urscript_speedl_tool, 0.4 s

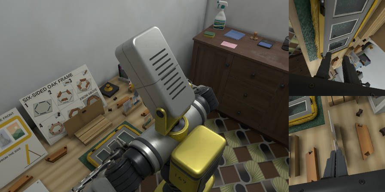R -81 922 1027, -37 80 -47, -74 4 67, 1. L -135 919 639, -2 64 76, -60 -62 51, 26. Base. Camera 1014, -2 67 74, 100 3 0

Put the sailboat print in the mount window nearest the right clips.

speedl(in_tool([0.029, -0.005, -0.039, 0.02, 0.05, -0.06]), a=5) # right
rq_move(255) # right
speedl(in_tool([-0.008, 0.012, -0.001, -0.13, -0.09, 0.28]), a=5) # left
rq_move(99) # left
set_base([0.000, 0.000, 0.000])
